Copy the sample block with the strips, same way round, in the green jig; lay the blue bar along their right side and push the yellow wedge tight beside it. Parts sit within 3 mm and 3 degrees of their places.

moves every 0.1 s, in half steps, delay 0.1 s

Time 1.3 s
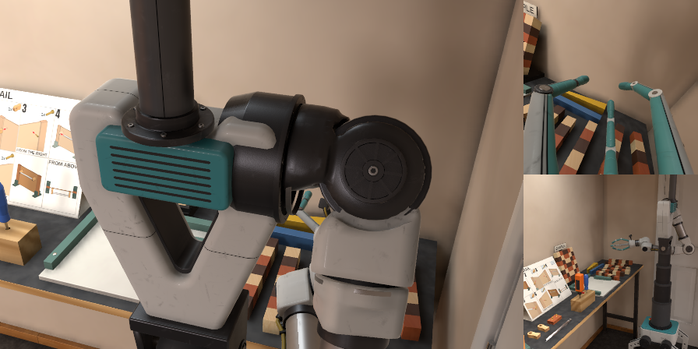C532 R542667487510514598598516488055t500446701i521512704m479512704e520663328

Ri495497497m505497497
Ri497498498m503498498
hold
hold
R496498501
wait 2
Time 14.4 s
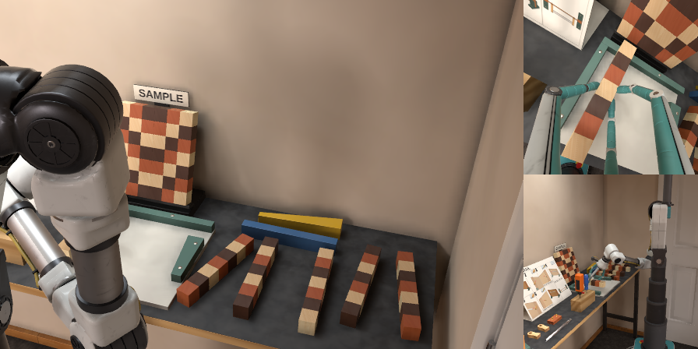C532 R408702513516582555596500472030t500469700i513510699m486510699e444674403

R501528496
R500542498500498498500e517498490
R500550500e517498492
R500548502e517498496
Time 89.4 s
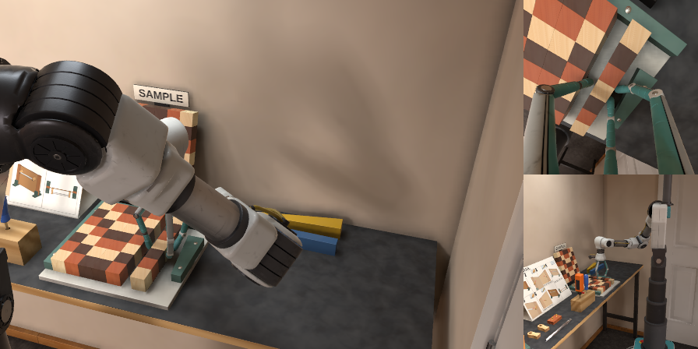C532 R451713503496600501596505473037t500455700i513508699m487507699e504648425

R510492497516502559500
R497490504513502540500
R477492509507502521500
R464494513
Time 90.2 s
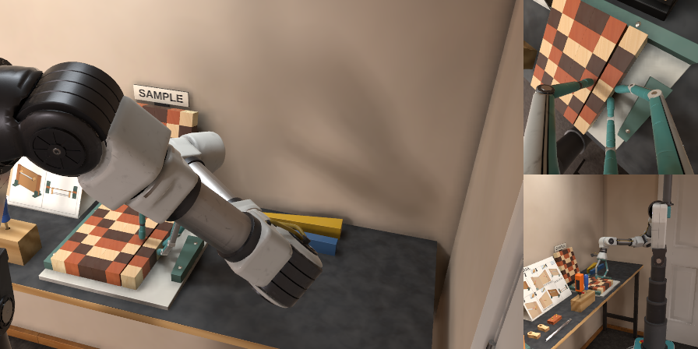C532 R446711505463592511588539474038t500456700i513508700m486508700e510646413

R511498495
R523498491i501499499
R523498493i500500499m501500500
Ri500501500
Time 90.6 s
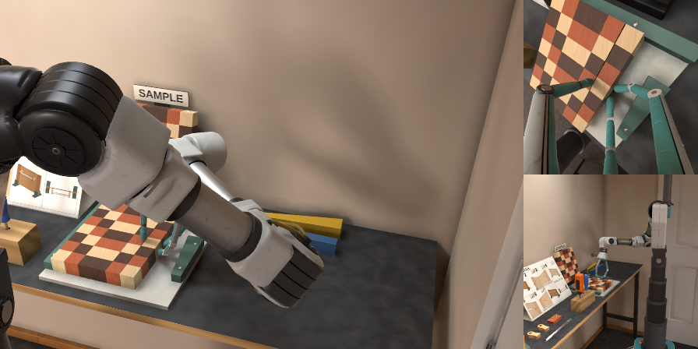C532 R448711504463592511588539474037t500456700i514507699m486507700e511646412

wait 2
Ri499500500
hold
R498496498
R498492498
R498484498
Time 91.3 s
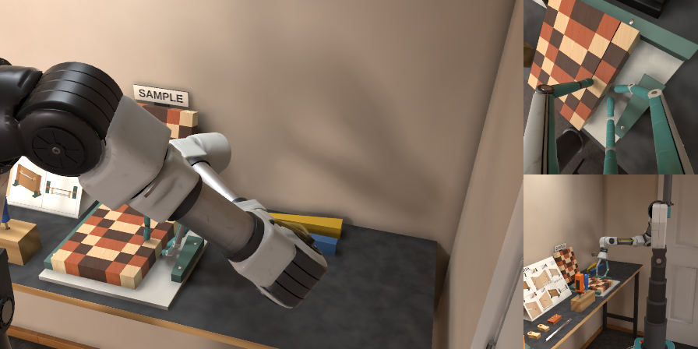C532 R449711504462592511588539474037t500456700i513507700m487507699e512645411

R500466498
R506452501500494498500
R533448510499480494500
R564456521499460490500
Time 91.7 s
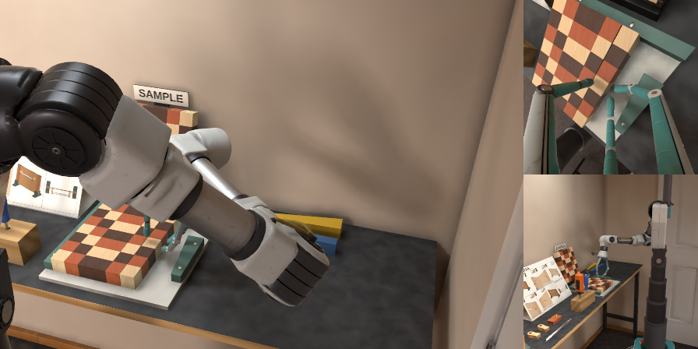C532 R450708504463592511588539474037t500456700i513507700m487507699e513644412

R608470536498434484500
R641484547499414478500
R662490554503400474500
R672492555506394473500
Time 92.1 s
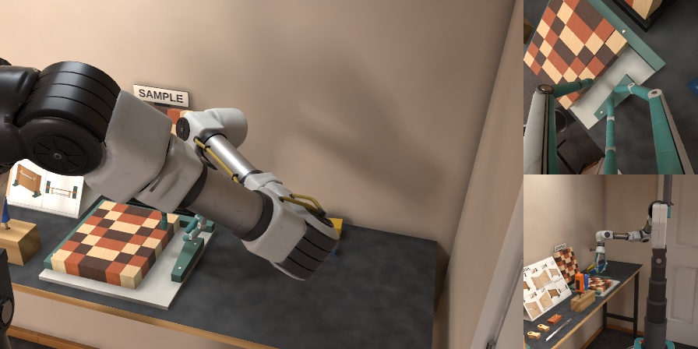C532 R464703508468595500595532500037t500456700i513507700m487507699e517637421

R675492551510392473500
R677492550513392476500
R677494548517392476500
R674496545521392481500
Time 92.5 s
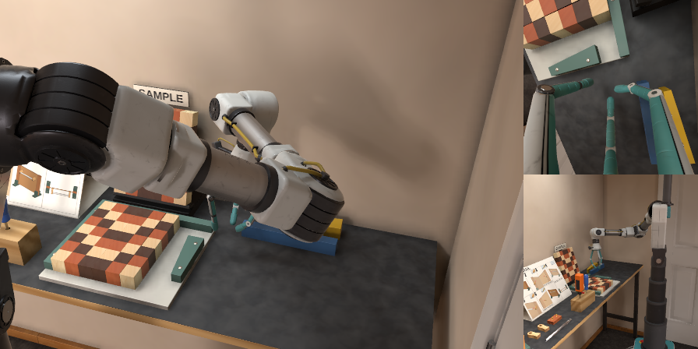C532 R492703515484598491583518553037t500456700i513507700m487507699e519628431

R658500541520402483500
R635506532520416486500
R594516522515442490500
R555522511509466493500
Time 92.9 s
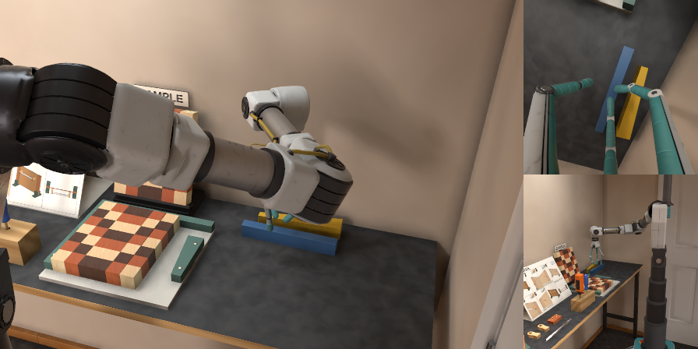C532 R518703522497600496545505589037t500456700i513507700m487507699e522622433

R524522505504484497500
R506518501
hold
R498504498
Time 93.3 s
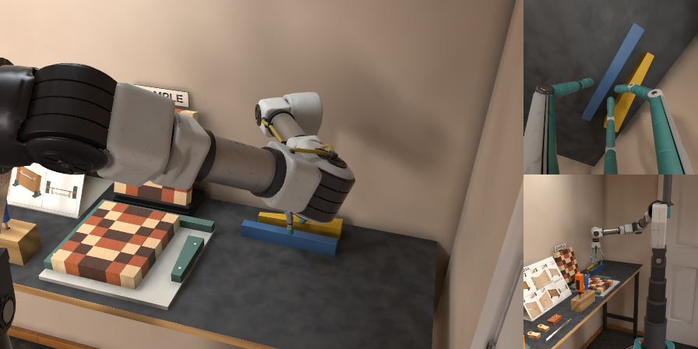C532 R526707524500600500531500595037t500456700i513507700m487507699e523622433

hold
hold
hold
R496502497
R496510497
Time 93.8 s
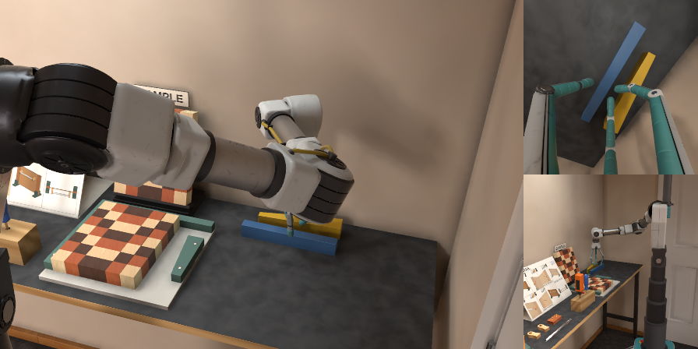C532 R526708524500600500531500595037t500456700i513507700m487507699e522622433

R496524497
R496534497
R496532497
R496522497
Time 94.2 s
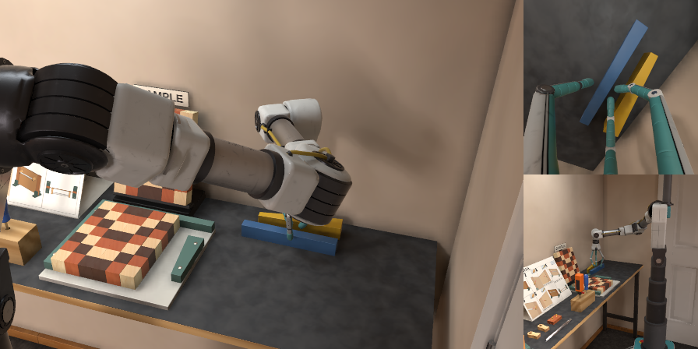C532 R526711524500600500531500595037t500456700i513507700m487507699e521623433

hold
hold
R496498497
hold
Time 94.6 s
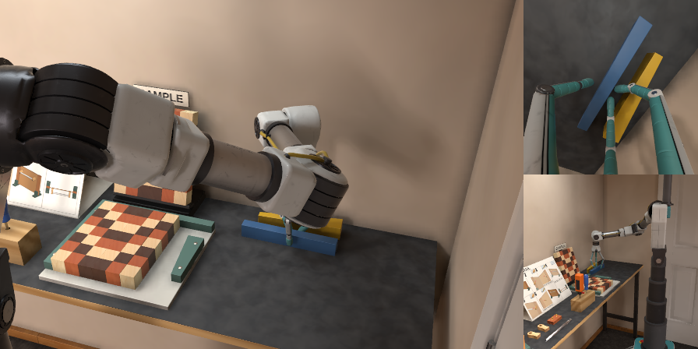C532 R526714524500600500531500595037t500456700i513507700m487507699e521625433

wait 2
Rt500513500
Rt500513501
Rt500513501
Rt500513500
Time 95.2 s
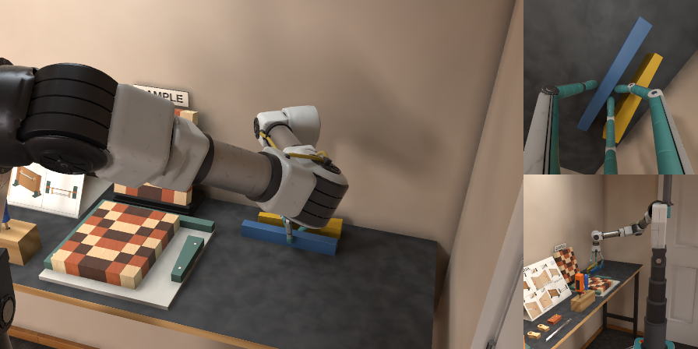C532 R525714524500600500531500595030t500466700i513507700m487507699e521625433

Rt500514499
Rt500515498
Rt500517497m499498500
Rt500518496i500496499m499495499
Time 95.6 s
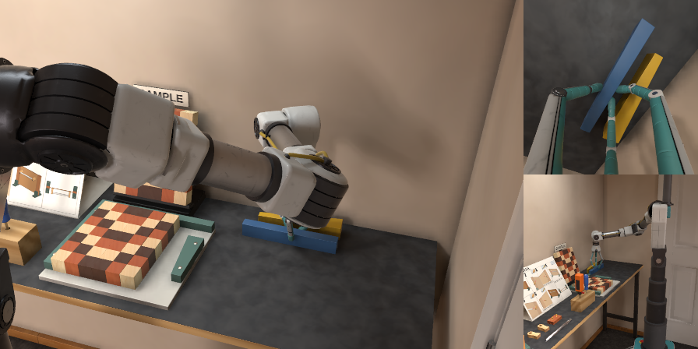C532 R525714524500600500531500595024t500477701i513510700m487510700e521625433

Rt500519495i501492499m499491499
Rt500521493i501487498m499486498
Rt500521493i501483497m500483497
Ri499482497m502482497
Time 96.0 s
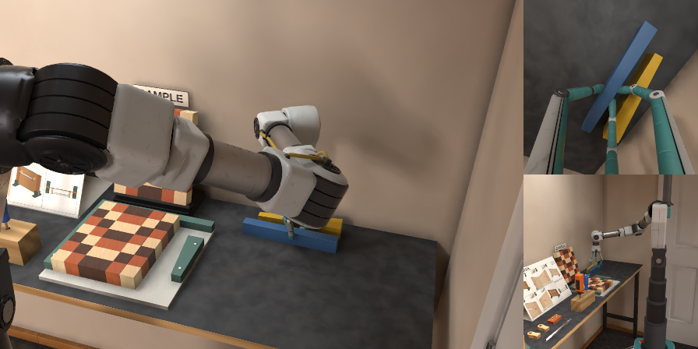C532 R525714524500600500531500595024t500481701i513512700m486512700e521625433

hold
hold
R498490498
R498482498
R498460498e512480500
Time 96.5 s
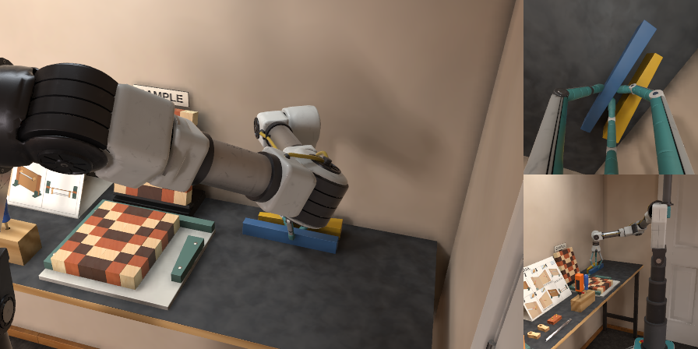C532 R526714524500600500531500595023t500479701i513510700m487510700e521625433

R494438497
R483420492500508500500
R462416483500520500500
R422430467500544500500
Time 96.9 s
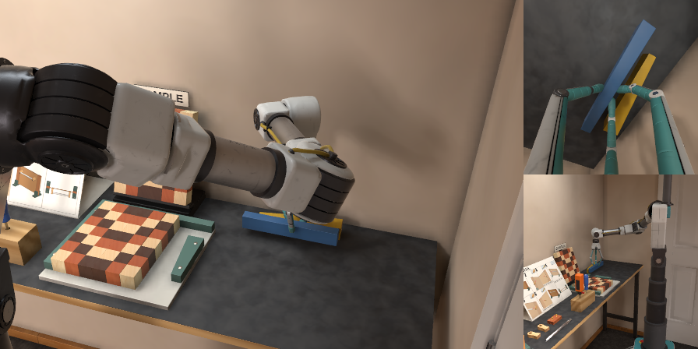C532 R525709524500600500531500595023t500479701i514510700m487510700e523621432

R383450452500568500500
R349472440500588500500
R332484431500600500500
R322492428500606502500
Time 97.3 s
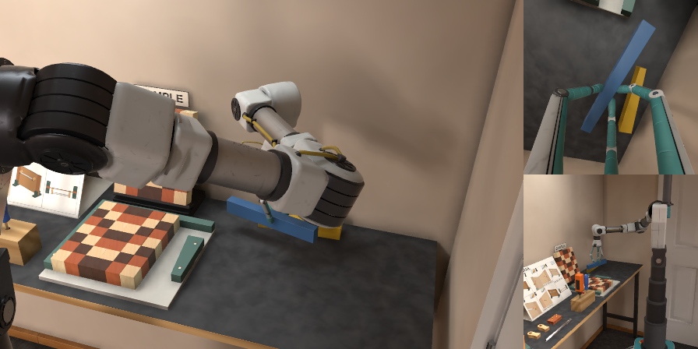C532 R510698519500600500558499582023t500479701i514510700m487510700e525621428

R318494428500608502500
R318496428500608502500e456568494
R320496428500608502500
R332498431500602500500
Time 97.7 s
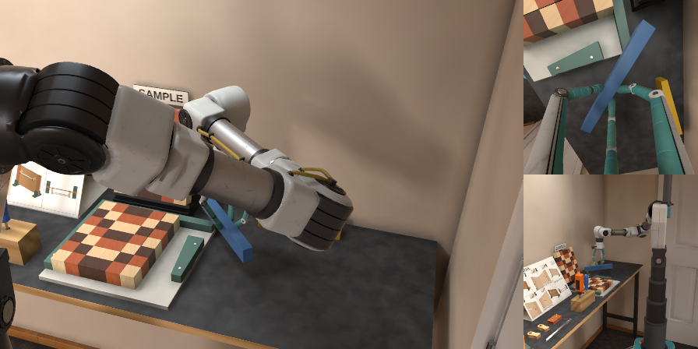C532 R483698508500600500592500538023t500479701i514510700m487510700e521630425

R349500438500592500500
R387506453498568500500
R425508470498544502500
R462512485500524502500
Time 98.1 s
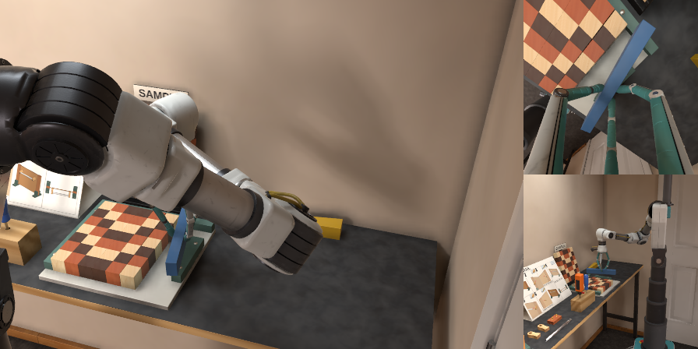C532 R459698499501600500599500489023t500479701i514510700m487510700e510643425

R483510492
R495506495500504500500
hold
hold
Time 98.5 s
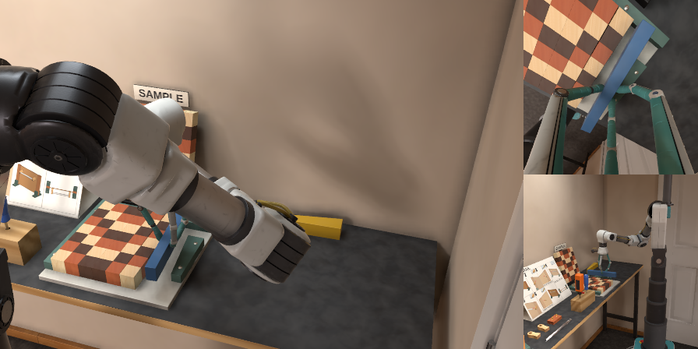C532 R454700497500600500598500479023t500479701i514510700m487510700e507646425

hold
R496502497
R494508497
R492526497
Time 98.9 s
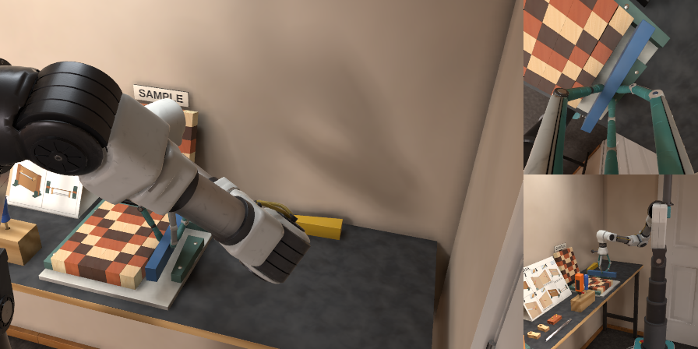C532 R454701497500600500598500479023t500479701i514510700m487510700e507646425

R492540499502502500500
R496550499
R500550502
R503536504
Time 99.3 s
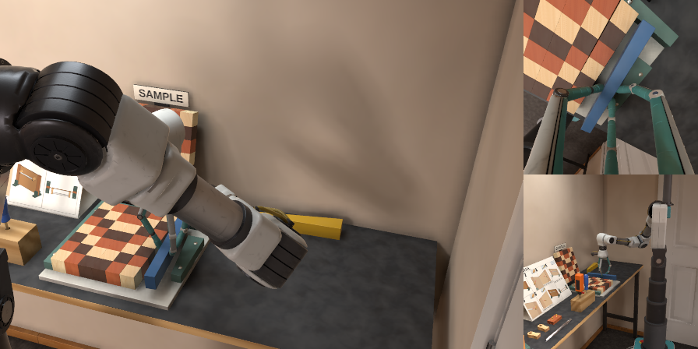C532 R453707497500600500598500478023t500479701i514510700m487510700e506647424

R507522507
hold
hold
hold
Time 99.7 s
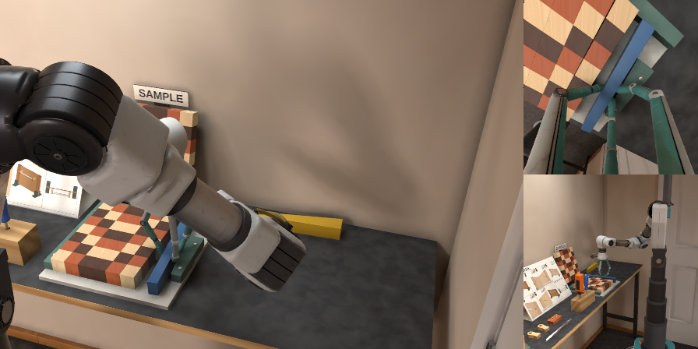C532 R454711498500600500598500478023t500479701i513510700m487510700e505648423

Rt500510497i500497499m500496499
Rt500516496i500495499m500494499
Rt500520494i500494499m499492499
Rt500521493i500491499m499489498
Rt500521493i500489499m499486498
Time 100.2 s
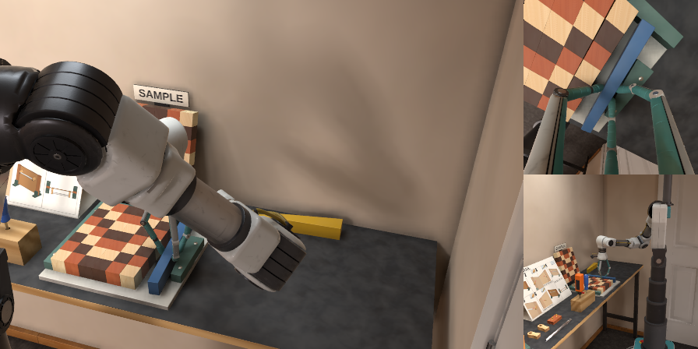C532 R454711498500600500598500478024t500479701i513510699m487511700e505648423

Rt500498497i499487499m500483497
Rt500493497i499485499m501482497
Rt500493497i500485498m502484497
Rt500489498i501493499m504494499
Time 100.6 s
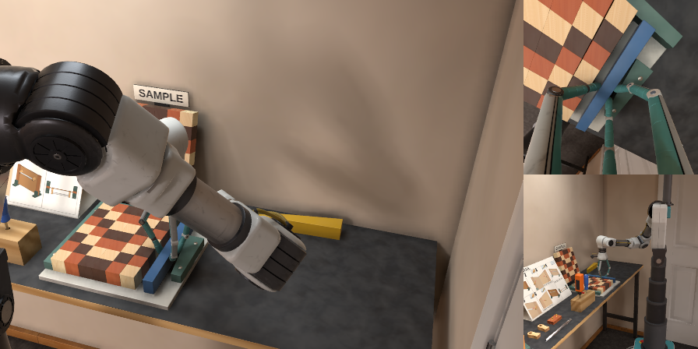C532 R455711498500600500598500478026t500469700i512503699m485501699e505648423

Rt500491500i502503499m505504500
Rt500492503i503512500m505514501
Rt500499504i502518501m500517502
Ri500507501m497508501
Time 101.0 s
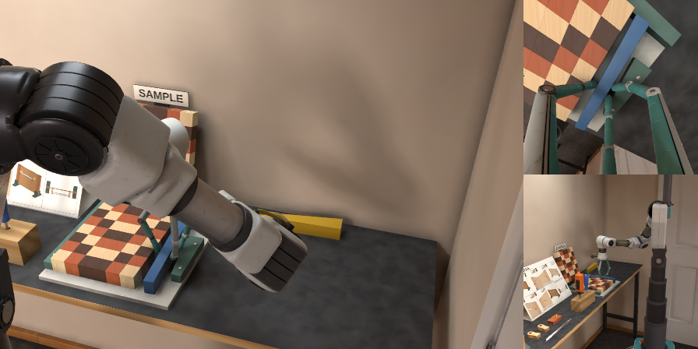C532 R455711498500600500598500478028t500463698i513501698m489501698e505648422

Ri499499501m496500501
Rt500497501i499493500m496493500
Rt500497502i499496500m495490500
Rm495489499
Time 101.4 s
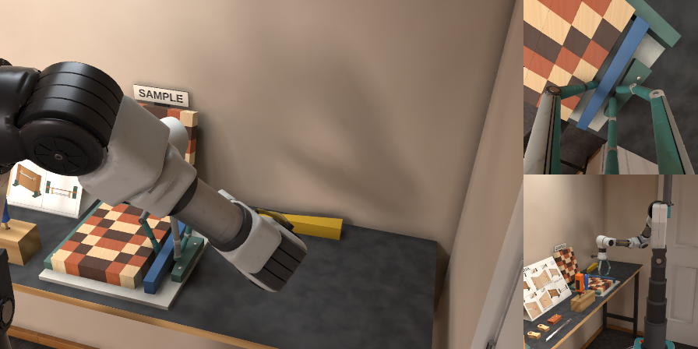C532 R455711498500600501598500478032t500465701i514509700m488510700e505648423

Rm499497500
Rt500497501m503504500
Rm506510500
R496500497500500502500m503505500
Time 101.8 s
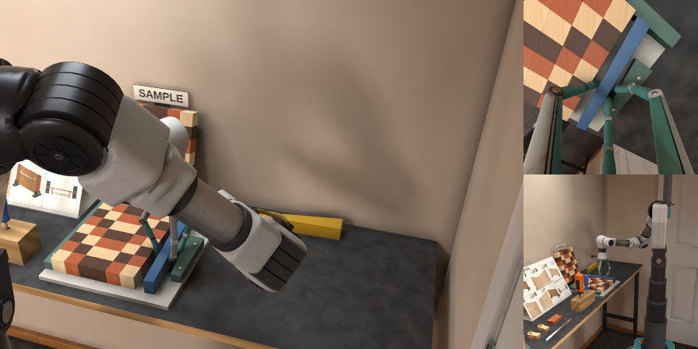C532 R455711498500600501598501478030t500466703i513507699m484504700e505648423

R500500498502502512500m500501500e523488481
R504500497506504529500m499498500
R513500494513508556500m499499500
R517498492519512573500
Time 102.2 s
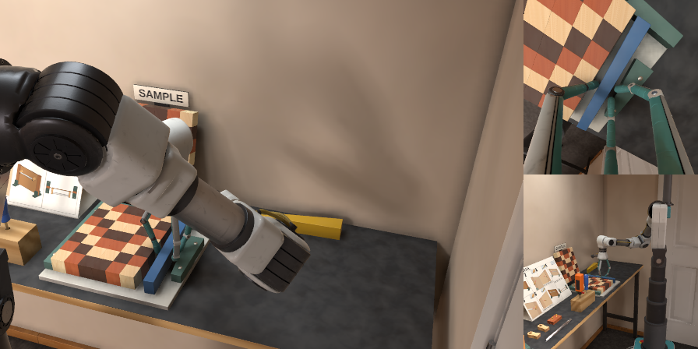C532 R455711498494600501597506477030t500467703i513507699m487508700e507647420

R512496498517510567500i500501500
R501494506514508546500i500503500
R488494517i500504501
R475496519i500501500
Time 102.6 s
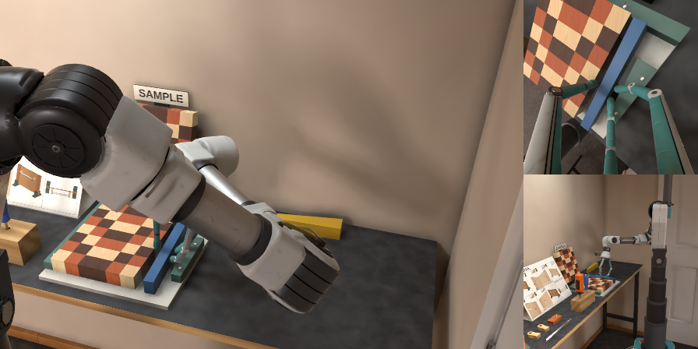C532 R454711498462592511588540475032t500463703i513508699m487508700e516642406

R476496513i500499500
Rm500498500
R498498500i500499500m500499500
R508498497i500499500m501498500
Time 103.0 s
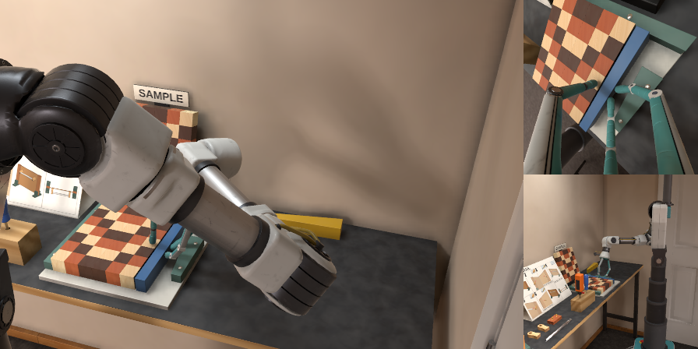C532 R451710501458590513586544475033t500463703i513509700m486508700e515644406

R517498494
R521498493m501500500
R515498492m500501500
hold
